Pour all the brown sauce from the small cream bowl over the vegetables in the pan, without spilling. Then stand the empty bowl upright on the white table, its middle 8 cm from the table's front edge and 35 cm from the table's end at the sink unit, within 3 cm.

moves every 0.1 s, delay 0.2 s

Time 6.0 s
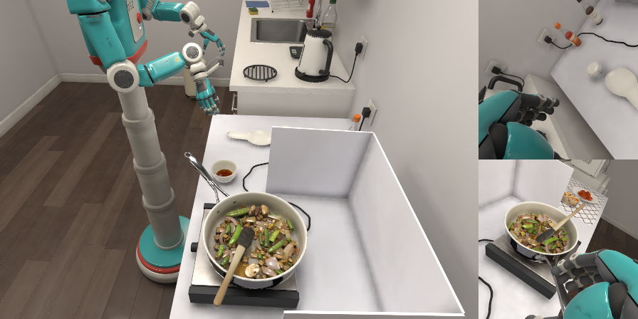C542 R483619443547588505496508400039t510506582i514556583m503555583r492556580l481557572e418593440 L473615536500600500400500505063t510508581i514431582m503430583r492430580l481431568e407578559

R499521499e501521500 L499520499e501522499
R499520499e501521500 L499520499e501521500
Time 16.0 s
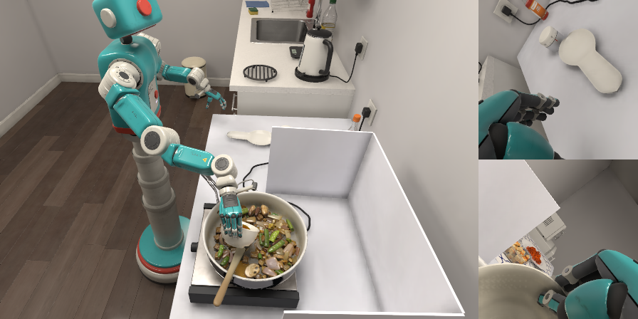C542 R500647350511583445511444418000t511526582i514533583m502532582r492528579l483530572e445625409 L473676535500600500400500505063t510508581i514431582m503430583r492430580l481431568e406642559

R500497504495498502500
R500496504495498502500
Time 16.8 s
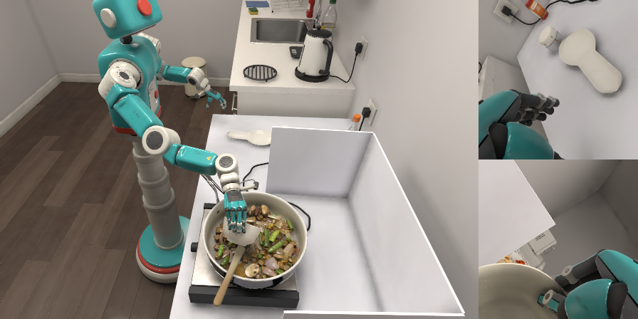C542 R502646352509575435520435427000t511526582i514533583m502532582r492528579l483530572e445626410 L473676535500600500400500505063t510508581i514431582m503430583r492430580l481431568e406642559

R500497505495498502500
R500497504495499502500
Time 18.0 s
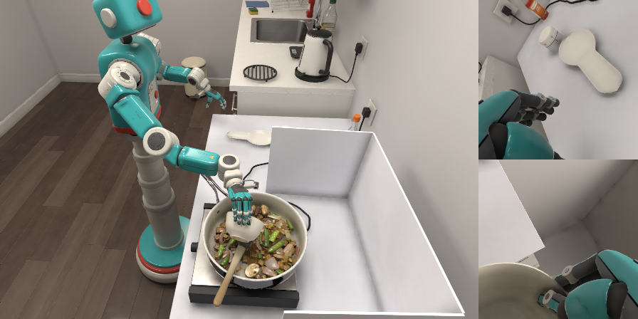C542 R505643356509560421531423445000t511526582i514533583m502532581r492528579l483530572e445629411 L473676535500600500400500505063t510508581i514431582m503430583r492430580l481431568e406642559

R500497505495498502500t504536471i496473480m501484488r500501501
R500497505495499502500
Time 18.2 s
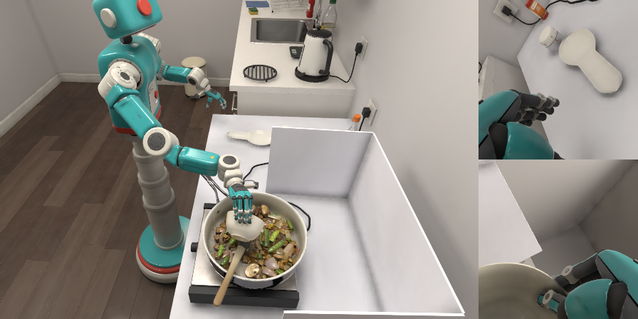C542 R505643356510558419533421448000t511526582i514533583m502532581r492528579l483530572e445629411 L473676535500600500400500505063t510508581i514431582m503430583r492430580l481431568e406642559

R500497505495499501500m501485489r501496498
R500497505495498501500
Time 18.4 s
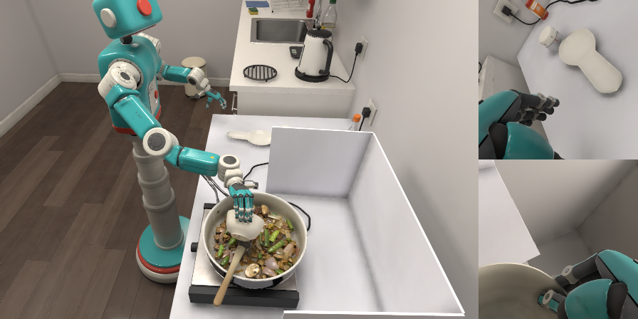C542 R506642357510555417534420451000t511526582i514533583m503532582r492529580l483530572e444629411 L473676535500600500400500505063t510508581i514431582m503430583r492430580l481431568e406642559

R500497505495498502500
R500495507492498502500
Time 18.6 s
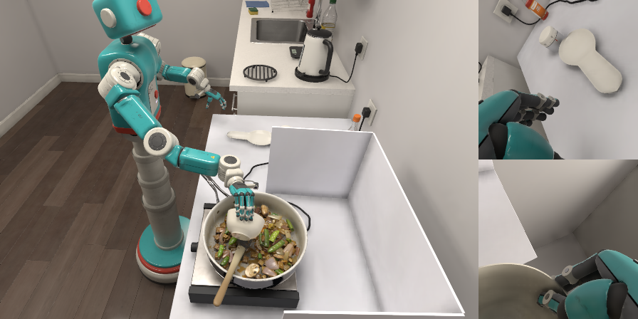C542 R506642358510552415535418455000t511526582i514533583m503532582r492527579l483530572e445630411 L473676535500600500400500505063t510508581i514431582m503430583r492430580l481431568e406642559

R502491511487497503500
R502487514484496504500
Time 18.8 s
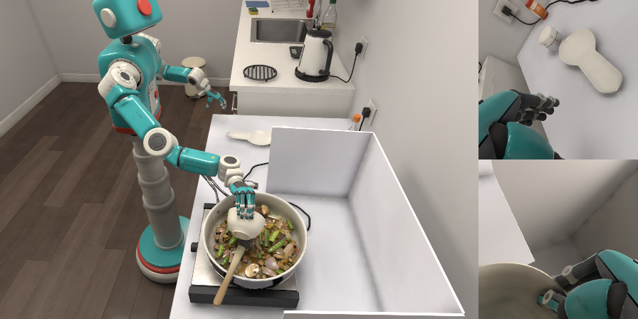C542 R506642358510548413537417458000t511526582i514533583m503532581r492527579l483530572e444630411 L473676535500600500400500505063t510508581i514431582m503430583r492430580l481431568e406642559

R502486516482496505500
R502486516482497505500
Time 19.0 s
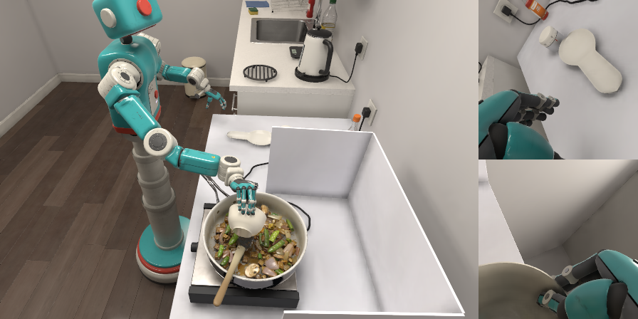C542 R507639361512539409540414468000t511526582i514533583m503532581r492527579l483530572e444630412 L473676535500600500400500505063t510508581i514431582m503430583r492430580l481431568e406642559

R502487516482497504500
R501489514484497503500
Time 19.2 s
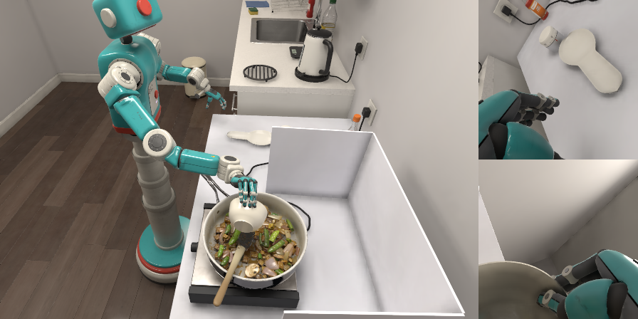C542 R508636364513527405544412481000t511526582i514533583m503532581r492526579l483530572e443631411 L473676535500600500400500505063t510508581i514431582m503430583r492430580l481431568e406642559

R500492512486497502500
R500494508491498502500
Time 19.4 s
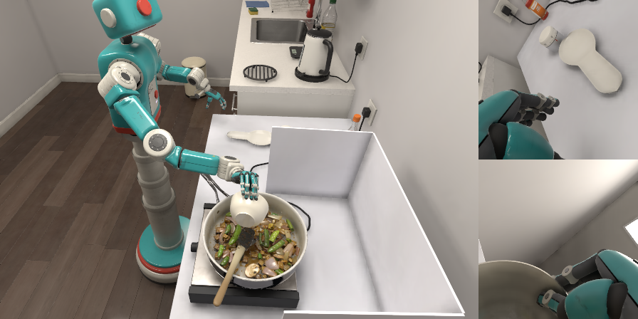C542 R509634367514516402547412493000t511526582i514533583m503532581r492526579l483530572e443632411 L473676535500600500400500505063t510508581i514431582m503430583r492430580l481431568e406642559

R499497504496499501500
hold
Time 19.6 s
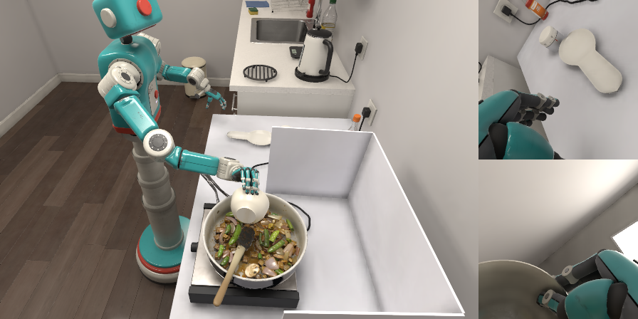C542 R509632369516507402548412502000t511526582i514533583m503531581r492526579l483530572e443632411 L473676535500600500400500505063t510508581i514431582m503430583r492430580l481431568e406642559

hold
hold
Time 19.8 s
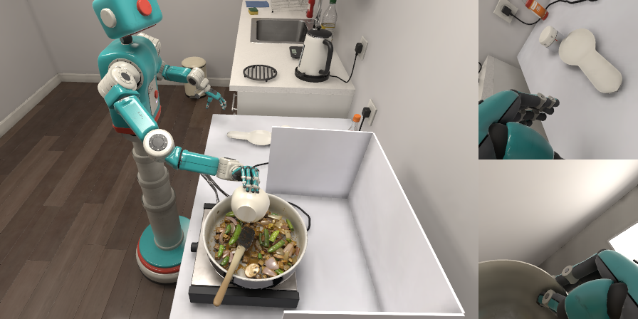C542 R510632369517505402549413504000t511526582i514533583m503531581r492526579l483530572e443632411 L473676535500600500400500505063t510508581i514431582m503430583r492430580l481431568e406642559

hold
hold
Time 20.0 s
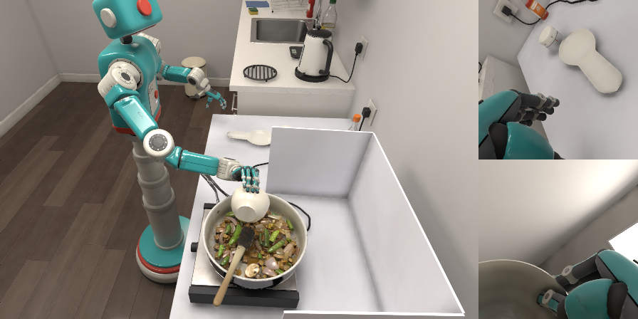C542 R509632369517505402549413504000t511526582i514533583m503531581r492526579l483530572e443632411 L473676535500600500400500505063t510508581i514431582m503430583r492430580l481431568e406642559

R497497502
hold
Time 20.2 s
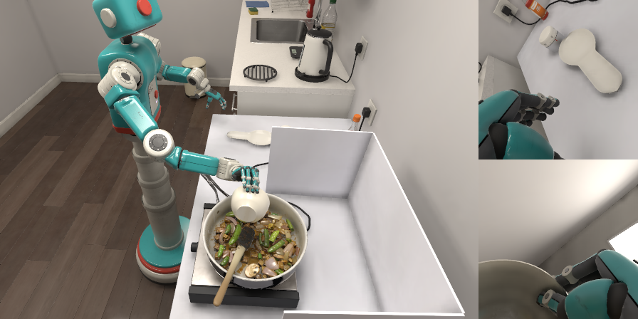C542 R509632369517505402549413504000t511526582i514533583m503531581r492526579l483530572e443632411 L473676535500600500400500505063t510508581i514431582m503430583r492430580l481431568e406642559

hold
hold
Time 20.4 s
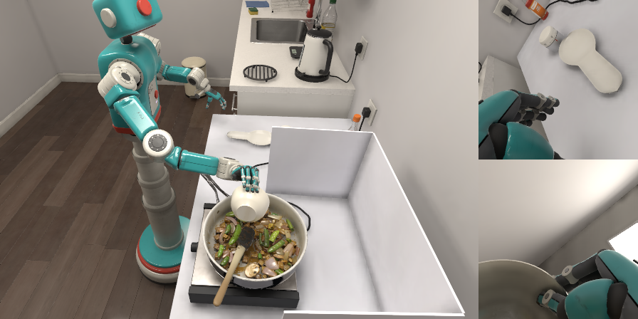C542 R509632370517505402549413504000t511526582i514533583m503531581r492526579l483530572e442632411 L473676535500600500400500505063t510508581i514431582m503430583r492430580l481431568e406642559

hold
hold
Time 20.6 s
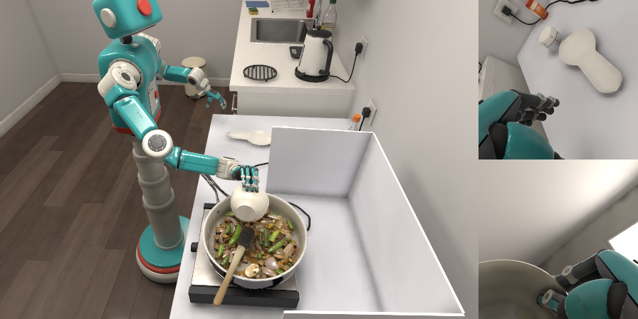C542 R509632370517505402549413503000t511526582i514533583m503531581r492526579l483530572e442632411 L473676535500600500400500505063t510508581i514431582m503430583r492430580l481431568e406642559

hold
hold
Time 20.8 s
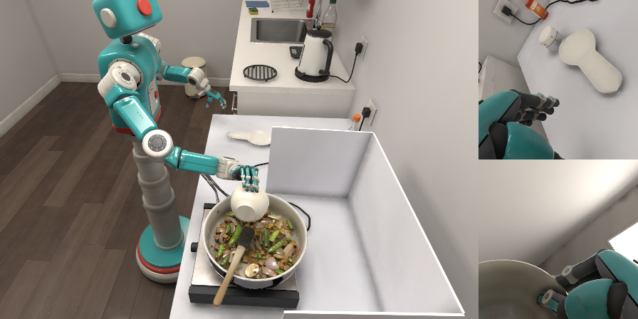C542 R509632370517505402549413503000t511526582i514533583m503531581r492526579l483530572e442632411 L473676535500600500400500505063t510508581i514431582m503430583r492430580l481431568e406642559

hold
hold
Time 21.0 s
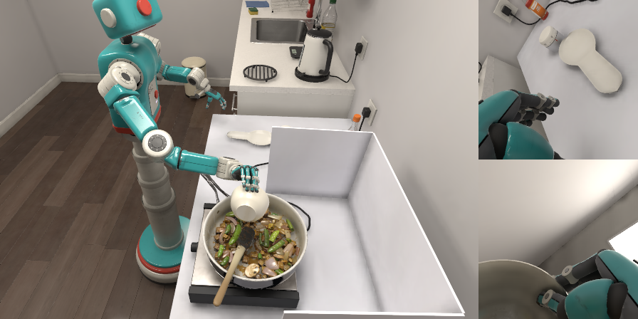C542 R509632370517505402549413503000t511526582i514533583m503531581r492526579l483530572e442632411 L473676535500600500400500505063t510508581i514431582m503430583r492430580l481431568e406642559

hold
hold
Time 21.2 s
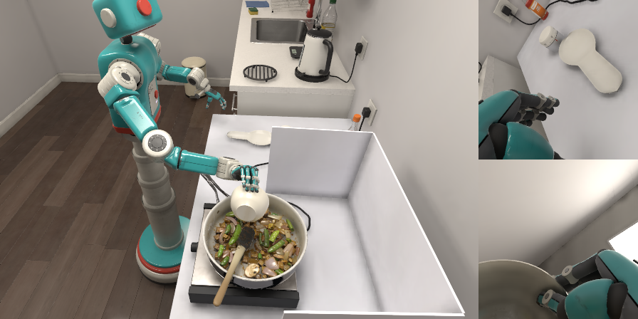C542 R509632370517505402549413503000t511526582i514533583m503531581r492526579l483530572e442632411 L473676535500600500400500505063t510508581i514431582m503430583r492430580l481431568e406642559

hold
hold
